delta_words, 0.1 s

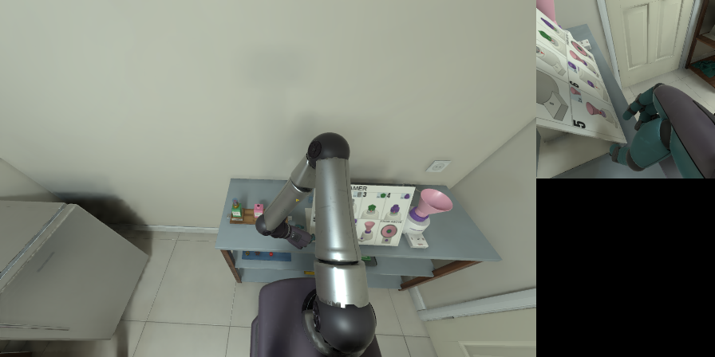R 173 761 360, 42 74 52, 76 3 -65, 25, tips 15 19 124, 15 75 126, 6 43 74, -10 40 66, -22 39 60. Base. Head 0 49. Camera 874, 0 75 66, 100 0 0

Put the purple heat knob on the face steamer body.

R left 28 down 50 near 14 tipnear 3 cw 6 open 1t500500500i500500500m500500500r500500500l500500500 E500500
